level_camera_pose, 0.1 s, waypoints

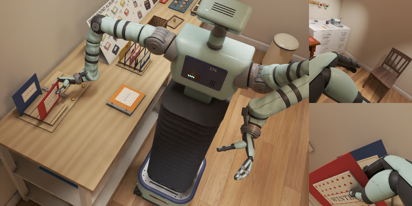R -365 1195 1027, -40 25 -88, -92 -8 39, 0, tips 13 32 104, 20 45 106, 6 46 105. L 329 824 467, -81 44 -38, -46 -9 88, 81, tips 13 10 103, 18 -89 104, 3 -89 105. Base. Camera 1322, 9 76 64, 99 -11 0
R409799507460525412408492539000t500500500i500500500m500500500 L582706367419544462454491588081t500500500i500500500m500500500 B500500500

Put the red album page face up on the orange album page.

R409797507461525412408493539000t501509497i499496498m500497499 B500500501
